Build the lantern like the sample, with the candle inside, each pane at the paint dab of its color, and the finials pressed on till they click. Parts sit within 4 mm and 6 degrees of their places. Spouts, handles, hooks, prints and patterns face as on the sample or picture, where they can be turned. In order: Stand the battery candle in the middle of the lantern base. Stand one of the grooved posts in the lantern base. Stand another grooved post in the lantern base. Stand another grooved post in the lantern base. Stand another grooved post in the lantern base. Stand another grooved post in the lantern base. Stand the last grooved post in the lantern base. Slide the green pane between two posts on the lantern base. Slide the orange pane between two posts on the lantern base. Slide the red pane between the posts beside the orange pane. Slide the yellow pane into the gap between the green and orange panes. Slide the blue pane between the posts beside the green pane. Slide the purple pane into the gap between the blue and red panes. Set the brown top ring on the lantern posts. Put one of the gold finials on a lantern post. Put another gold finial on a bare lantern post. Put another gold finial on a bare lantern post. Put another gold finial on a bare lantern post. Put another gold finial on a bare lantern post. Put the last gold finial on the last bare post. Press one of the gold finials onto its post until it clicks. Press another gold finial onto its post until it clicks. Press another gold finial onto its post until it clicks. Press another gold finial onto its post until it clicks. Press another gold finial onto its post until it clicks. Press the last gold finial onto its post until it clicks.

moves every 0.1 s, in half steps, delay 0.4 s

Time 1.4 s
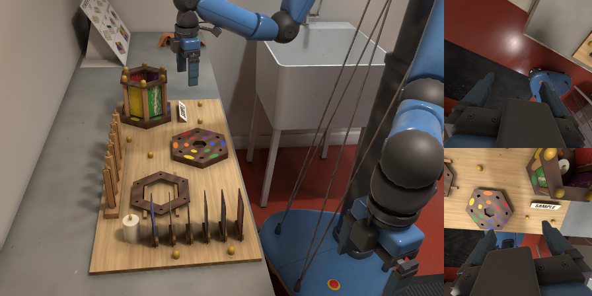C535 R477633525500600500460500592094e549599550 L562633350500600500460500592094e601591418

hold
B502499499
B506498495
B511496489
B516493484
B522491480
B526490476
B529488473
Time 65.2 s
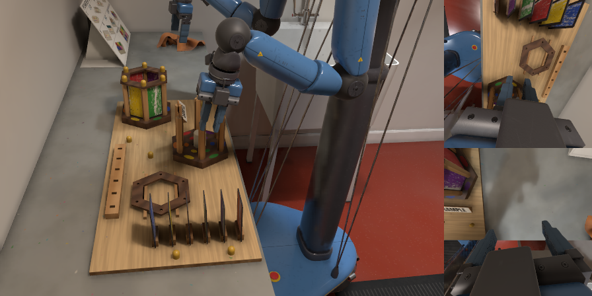C535 R463632610486599506462489592094e540605576 L496632451481598496403480487023e581604468

B481543499
B482541500
R516496505 B484538500
B487532500
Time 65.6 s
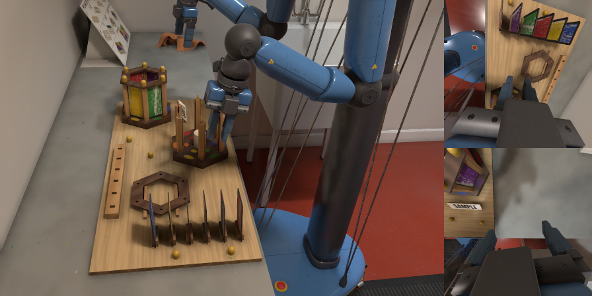C535 R469632596486599506462489592094e550605561 L502632437481598496403480487023e590604454

B490524500
B494515500
B499507500
hold
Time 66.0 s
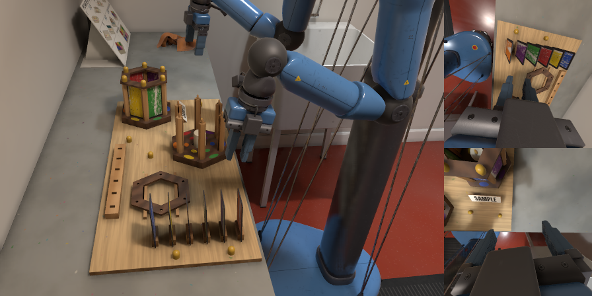C535 R482631579485599506463489592094e560605545 L515631420480598496403480487023e601604438

hold
hold
hold
hold
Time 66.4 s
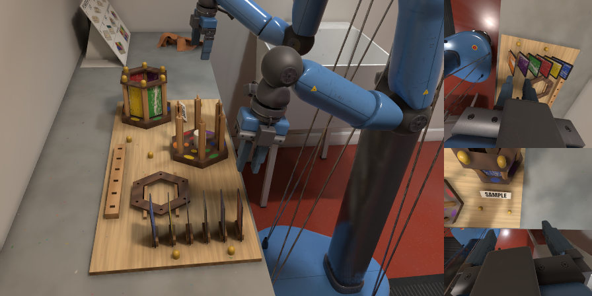C535 R483631573485599507463488592094e562605541 L516632414480598496403480487023e603604434

hold
hold
hold
hold
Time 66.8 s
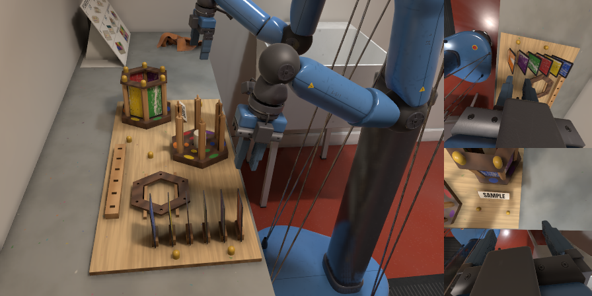C535 R484631574485599506463489592094e562605541 L516631415480598496403480487023e603604434

R503502488500496500460 L508500488498504499500
R507502467500492500460 L515500467496508499500
R510504437499486497460 L524502437492514497500
R512506412498480496500 L532504414489522495500
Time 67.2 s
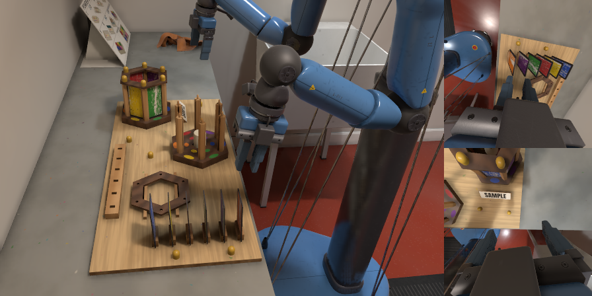C535 R483631573486599506463489592094e562605541 L516631415481598496403480487023e603604434

R511506395498476496460 L536502404487524494500
R512508386496474495460 L535502406487522494500
R513508382496472495467 L527502429490518493500
R513508382495472497500 L518502457493512496500
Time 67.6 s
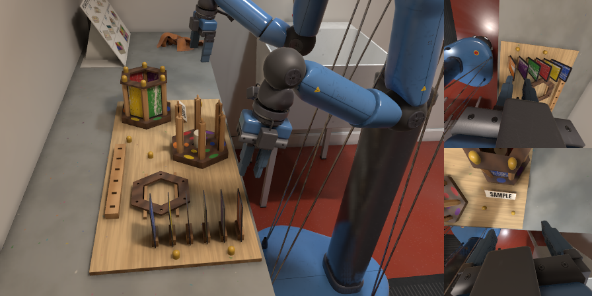C535 R484632564487599505455490589077e566605539 L520631405482598493402481496023e601604437

R513508382495472497500 L509500479
R513508382495472497500 L504500493
R513508382495472497500
R513508382494472498500
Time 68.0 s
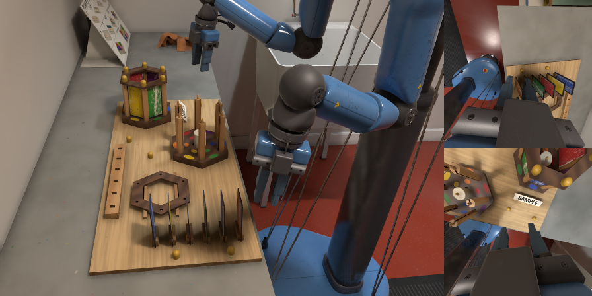C535 R486633538489599501438493578027e569606537 L526632388484598489402486512023e597605438

R513508382494472498500
R511508381494472498500
R512508379494472498500
R512506379494472498500
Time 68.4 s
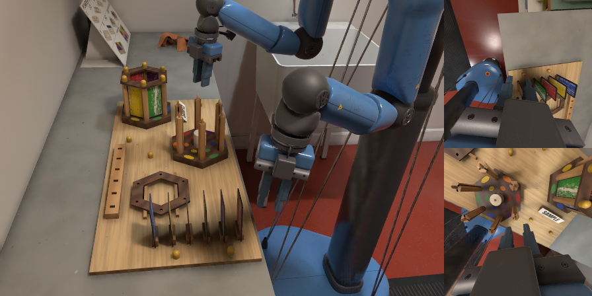C535 R489635513492600496423496563023e567605535 L526632386485598488402486514023e596605438

R511506381494472498500
R511508381493472500500
R511508381493472500500
R512506379493472500500
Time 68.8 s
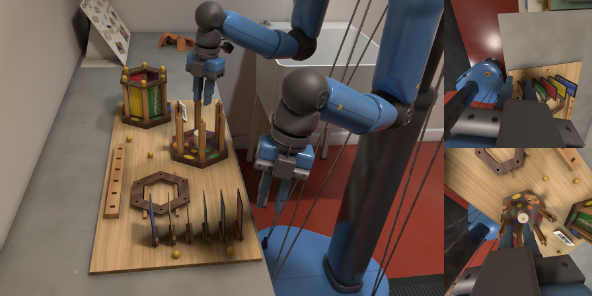C535 R491637486494600492411499546023e560604529 L526632386485598488402486514023e597605438

R511504381493472500500
R511506381493472500500
R511506381493472500500
R511506381492474502500
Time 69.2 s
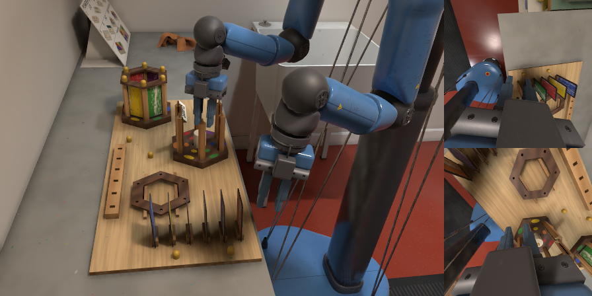C535 R493638460497599487403501526023e553602519 L526632386485598488402486514023e597605438

R510506385492474502500
R509506394492476502500
R507516416493480503500
R505530441494486501500
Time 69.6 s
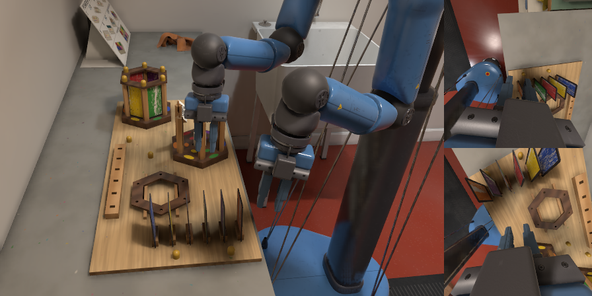C535 R495640434501598483400502505023e546595504 L526632386485598488402486514023e597605438

R504534469
R500530488497498501500
R499518497
R499506502499500502500
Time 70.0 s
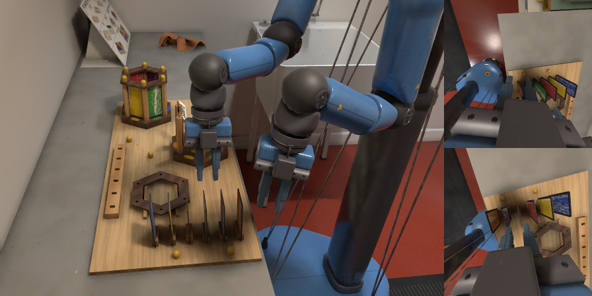C535 R497643413503598479401500488023e542588492 L526632386485598488402486514023e597605438

R501500503
hold
hold
hold
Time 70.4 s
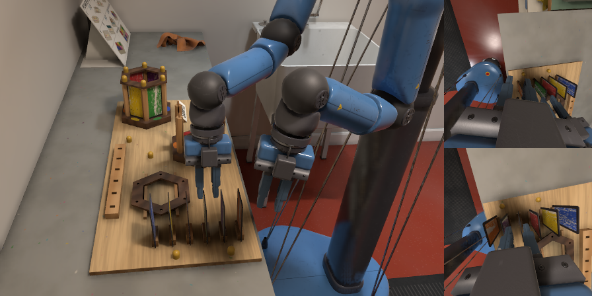C535 R497649410503597478401500486023e541587490 L526632386485598488402486514023e597605438

R503500502 L504502501
R506500502 L506502499
hold
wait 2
R502516501
